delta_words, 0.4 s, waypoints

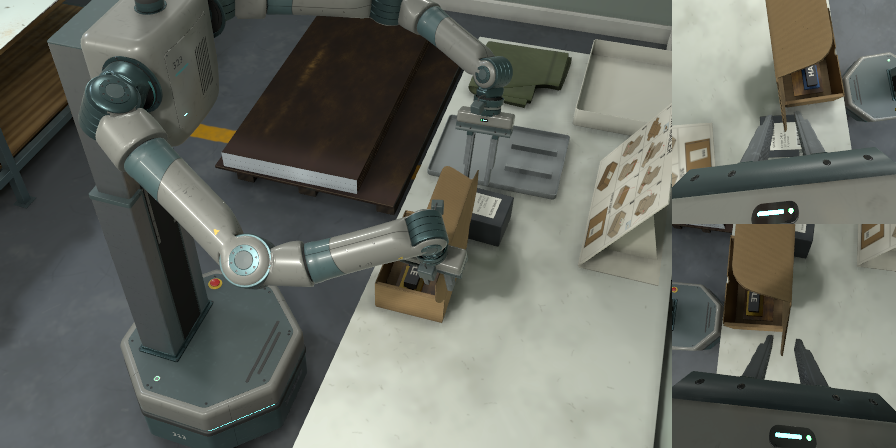R 172 1290 1106, 17 93 33, 91 -2 -41, 40. L 292 1289 1432, -11 93 -36, -94 2 33, 39. Base. Camera 2290, -3 71 71, 100 4 0

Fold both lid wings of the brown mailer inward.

R left 1 close 13 L right 0 close 39 B500500500
